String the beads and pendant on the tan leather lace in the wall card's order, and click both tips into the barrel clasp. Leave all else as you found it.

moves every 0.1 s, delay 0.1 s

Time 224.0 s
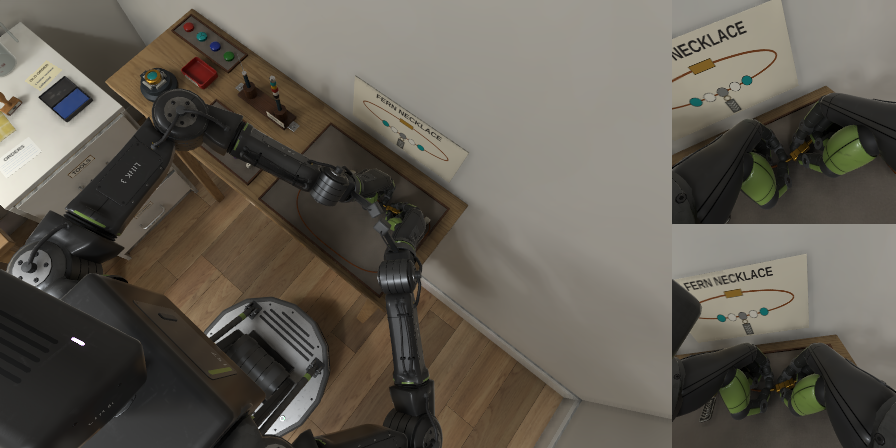C573 R532718324461571559583499555000t507543621i517560626m507546563r490543556l478542551e537699207 L529721330526594477435500424000t515461606i519448608m507455563r490457556l478458551e431648340

hold
L501498495
R497504501500499501500
hold
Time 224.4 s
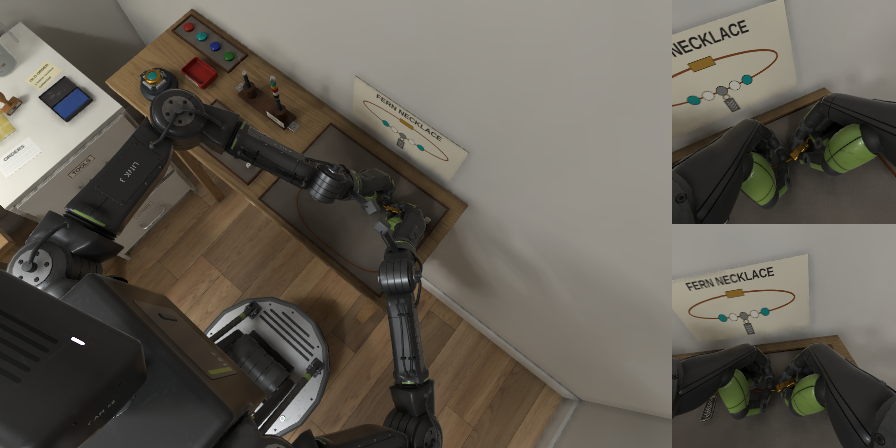C573 R532717324461571559583499556000t506544620i517560626m507546563r490543556l478542551e537699207 L529721330528593476434500424000t515461606i519448608m507455563r490457556l478458551e430649341

hold
hold
Rt516533480i509453469
hold
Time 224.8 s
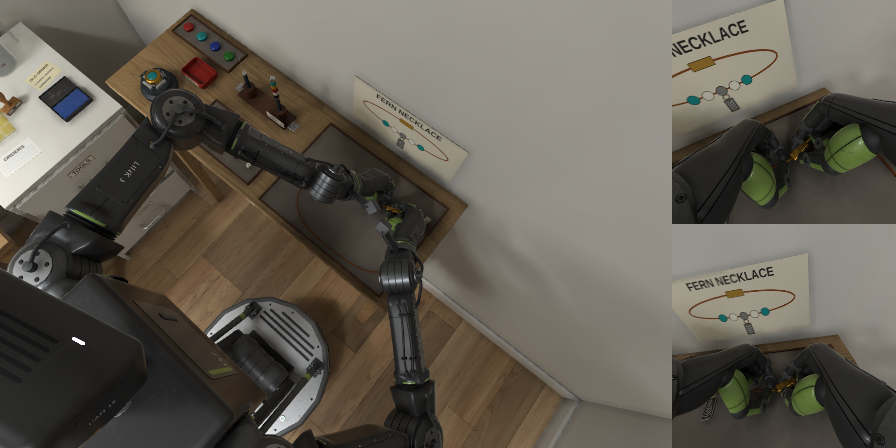C573 R532717324460570559583500556000t506544620i517560626m507546563r490543556l478542551e537699206 L529721330528593476434500424000t515461606i519448608m507455563r490457556l478458551e430649341

hold
hold
hold
Rt517533480
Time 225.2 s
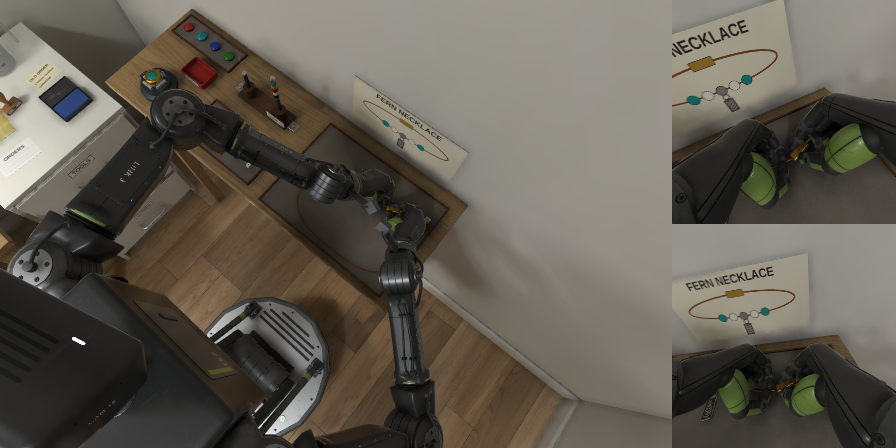C573 R532717324460570559583500556000t506544620i517560626m507546563r490543556l478542551e537699206 L529721330528593476434500424000t515461606i519448608m507455563r490457556l478458551e430649341

L501498496
R498504502500498500500 L500498498501503501500
R498504502500496500500 L499498500501504502500
R498504502500495500500 L497498502502505502500
